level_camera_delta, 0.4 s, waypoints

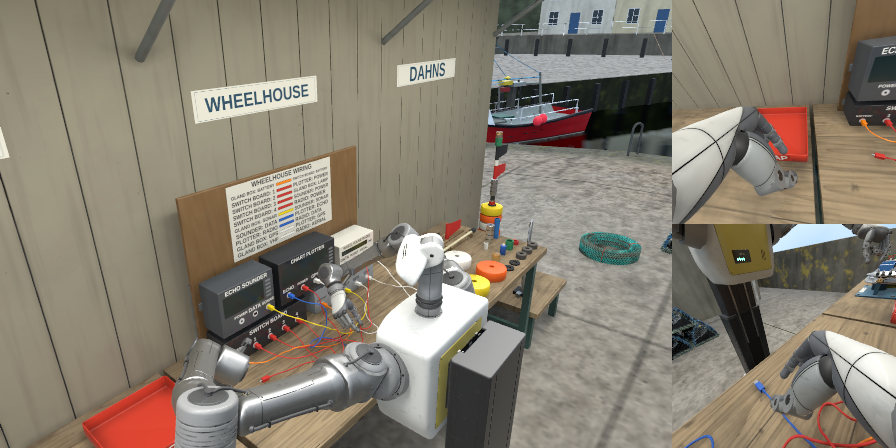R 57 1037 1498, 62 77 -19, -30 1 -96, 16, tips 15 28 135, 17 74 136, 7 47 80, -11 43 71. L -346 916 1038, 12 91 40, 96 0 -29, 16, tips 15 -28 134, 16 -74 135, 7 -47 80, -11 -44 71. Base. Camera 1168, -1 38 92, 100 3 0

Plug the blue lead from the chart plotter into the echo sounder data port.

R530568471499560500499t500500500i500500499m500500500r500500500 L501500501500500500499t500500500i500500500m500500500r500500499 B500500500
